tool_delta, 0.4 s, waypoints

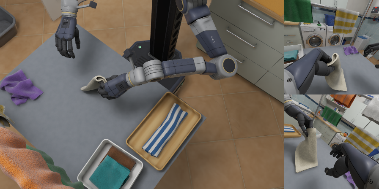R -286 897 562, 5 92 -38, -22 -36 -91, 50, tips 15 14 124, 21 80 125, 4 79 126, -13 80 122, -28 82 109. L -159 912 422, -57 70 44, 67 8 74, 1, tips 13 -43 124, 22 -55 127, 4 -62 126, -13 -68 121, -28 -75 109. Base. Camera 1099, 0 93 37, 100 0 0

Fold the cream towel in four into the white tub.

R493495499494502494501t500500500i500500500m500500500r500500500l500500500 L514489458509471504499t507467481i497525489m500501500r500500500l500500500 B500500500
